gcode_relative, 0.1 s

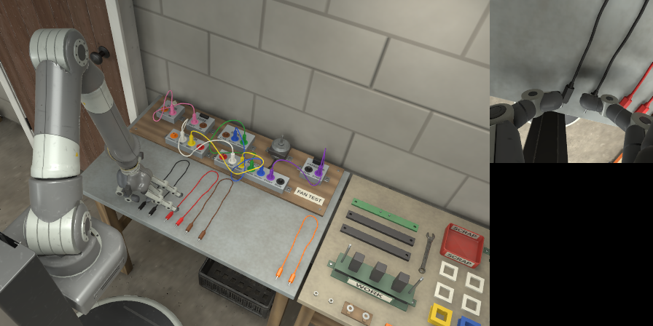R 413 84 30, 4 -10 -99, 33 -94 11, 22, tips 0 -24 158, 30 125 156, 0 21 160, -30 125 157. Base. Camera -219 -559 1289, 59 25 -77, 46 -89 6

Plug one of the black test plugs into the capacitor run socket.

G91 G1 X-0.2 Y0.3 Z-2.7 A0.0 B0.1 C0.6 S22.0
